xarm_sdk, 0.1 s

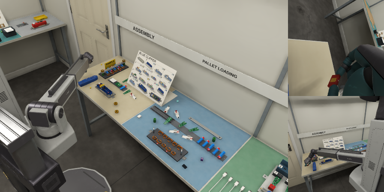R 702 493 885, 32 14 -94, -41 91 0, 3, tips 18 30 104, 18 65 104, 7 32 71, -8 28 66, -17 31 57. Base. Camera -373 -975 2065, 61 45 -65, 59 -81 -1
arm.set_servo_cartesian([701.6, 493.4, 885.3, -179.7, 20.4, -155.5])
arm.set_gripper_position(26)
arm.move_thumb(17.8, 30.5, 103.9)
arm.move_index(18.0, 64.6, 104.4)
arm.move_middle(6.7, 32.0, 71.1)
arm.move_ring(-7.8, 28.1, 65.7)
arm.move_little(-16.7, 30.7, 57.2)
base.move(0.0, 0.0, 0.0)

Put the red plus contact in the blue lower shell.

arm.set_servo_cartesian([695.0, 430.0, 902.0, -179.6, 19.9, -146.9])
arm.set_gripper_position(0)
arm.move_thumb(18.6, 39.1, 100.4)
arm.move_index(19.3, 56.0, 100.7)
arm.move_middle(6.6, 32.9, 69.4)
arm.move_ring(-7.7, 29.0, 62.9)
arm.move_little(-16.2, 31.0, 57.8)
base.move(-0.1, 0.1, 0.0)
